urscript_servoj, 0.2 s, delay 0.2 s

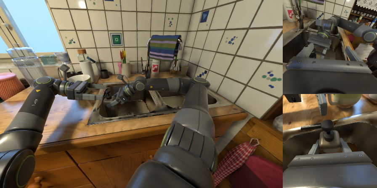R joints 3 90 123 -86 36 -3, 503 -343 -18, 68 48 -56, 58 -82 0, 62. L joints 90 -20 26 -89 99 -68, 472 -288 88, -68 -70 -22, -73 68 12, 110. Torso joints 628. Camera 105 -78 317, 48 -70 -54, -83 -56 0
servoj([0.0569, 1.5770, 2.1475, -1.5056, 0.6321, -0.0457]) # right
rq_move(111) # right
servoj([1.5686, -0.3495, 0.4501, -1.5463, 1.7251, -1.1838]) # left
rq_move(0) # left
set_torso([0.628])

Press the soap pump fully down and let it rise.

servoj([0.0562, 1.5722, 2.1455, -1.5016, 0.6336, -0.0488]) # right
rq_move(135) # right
servoj([1.5563, -0.3514, 0.4761, -1.5510, 1.7261, -1.1677]) # left
